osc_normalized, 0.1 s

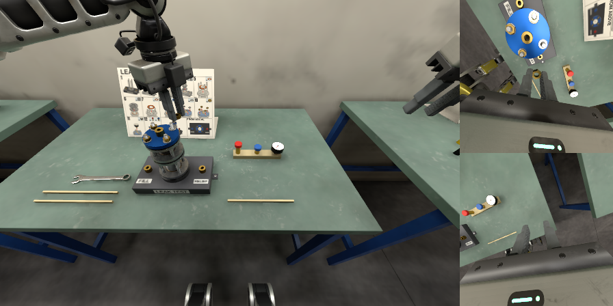R 401 -390 1125, 25 -5 -97, -20 -98 0, 29. L 457 132 1079, 0 0 -100, 81 -58 1, 16. Base. Head 0 46. Camera 121 0 1283, 70 0 -72, 0 -100 0

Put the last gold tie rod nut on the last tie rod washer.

[0.000, 0.000, 0.000, 0.000, 0.000, 0.000, 0.48, 0.050, 0.056, -0.037, 0.005, 0.002, 0.209, 0.77, 0.000, 0.000, 0.000, 0.000, 0.000]
